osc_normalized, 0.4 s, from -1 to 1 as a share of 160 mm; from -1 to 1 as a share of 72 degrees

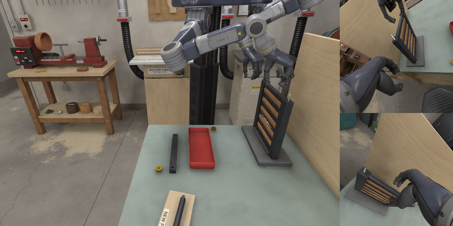R 481 -126 302, 0 -1 -100, 54 84 -1, 36, tips 15 21 124, 23 72 125, 7 72 125, -10 40 66, -21 40 59. L 254 3 248, -1 0 -100, -100 0 1, 33, tips 15 -23 124, 23 -71 125, 6 -70 125, -10 -41 66, -22 -39 59. Base. Camera 944 -838 578, -78 42 -47, 48 87 -3

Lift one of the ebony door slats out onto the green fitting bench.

[0.021, 0.058, -0.005, 0.000, 0.000, 0.000, 0.25, 0.000, 0.000, 0.000, 0.000, 0.000, 0.000, 0.000, 0.000, 0.000, 0.000, 0.000, 0.000, 0.000, 0.000, 0.000, 0.000, 0.000, 0.000, 0.000, 0.000, 0.000, 0.30, 0.000, 0.000, 0.000, 0.000, 0.000, 0.000, 0.000, 0.000, 0.000, 0.000, 0.000, 0.000, 0.000, 0.000, 0.000, 0.000, 0.000, 0.000]
